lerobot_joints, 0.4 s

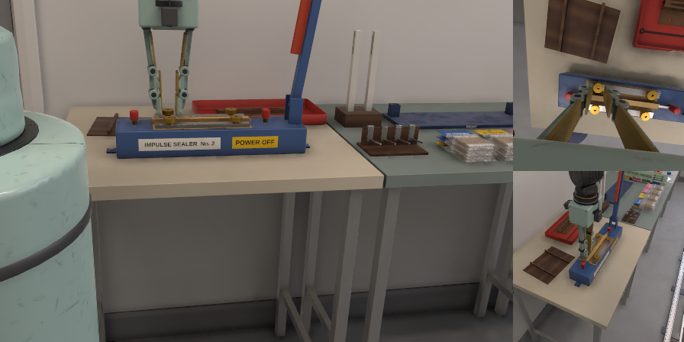R joints 22 43 115 1 22 -23, 675 -261 100, 1 0 -100, 1 -100 0, 28. Torso joints 164. Base. Camera -531 -194 408, 91 -20 -36, -20 -98 4
{"j1.pos": 22.2, "j2.pos": 43.1, "j3.pos": 114.9, "j4.pos": 0.9, "j5.pos": 21.8, "j6.pos": -23.4, "grip.pos": 16, "t1.pos": 164.5, "forward.pos": 0.0, "left.pos": 0.0, "turn_left.pos": 0.0}

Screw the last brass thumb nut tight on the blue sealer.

{"j1.pos": 21.0, "j2.pos": 43.5, "j3.pos": 113.4, "j4.pos": -0.1, "j5.pos": 22.9, "j6.pos": -21.2, "grip.pos": 15, "t1.pos": 164.5, "forward.pos": -0.2, "left.pos": -0.3, "turn_left.pos": -0.1}
